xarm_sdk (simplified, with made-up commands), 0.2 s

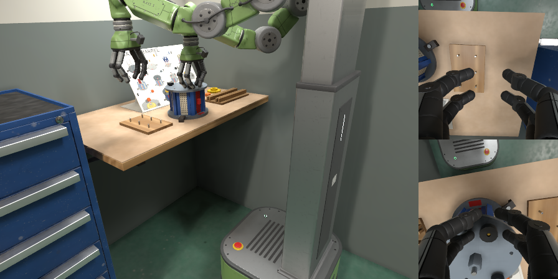R 382 96 947, 0 0 -100, 14 99 0, 17, tips 18 -16 147, 18 17 147, -18 29 147, -18 -29 147. L 441 345 1013, 0 -1 -100, 1 100 -1, 39, tips 18 27 146, 18 -28 146, -18 -28 147, -18 28 147. Base. Camera -370 907 1179, 59 -70 -40, -78 -63 -4
right.set_servo_cartesian([381.7, 95.6, 947.1, 179.7, 0.0, 172.0])
right.set_gripper_position(111)
right.move_thumb(18.4, -16.0, 146.7)
right.move_index(18.4, 16.6, 146.6)
right.move_middle(-18.4, 29.2, 146.8)
right.move_ring(-18.4, -29.4, 146.6)
left.set_servo_cartesian([440.8, 345.2, 1012.9, -179.7, 0.2, 179.6])
left.set_gripper_position(262)
left.move_thumb(18.4, 27.0, 146.4)
left.move_index(18.4, -27.9, 146.5)
left.move_middle(-18.4, -27.6, 146.6)
left.move_ring(-18.4, 27.7, 146.8)
base.move(0.0, 0.0, 0.0)

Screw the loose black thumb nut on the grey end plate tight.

right.set_servo_cartesian([382.7, 86.4, 947.4, 179.8, 0.2, 202.5])
right.move_thumb(18.4, -15.8, 146.7)
right.move_index(18.4, 17.0, 146.7)
right.move_ring(-18.4, -29.5, 146.5)
left.set_servo_cartesian([441.0, 345.3, 1012.8, -179.7, 0.2, 179.6])
left.move_thumb(18.4, 27.6, 146.4)
left.move_index(18.4, -28.6, 146.5)
left.move_middle(-18.4, -28.0, 147.0)
left.move_ring(-18.4, 28.2, 146.5)
base.move(0.1, 0.0, 0.0)
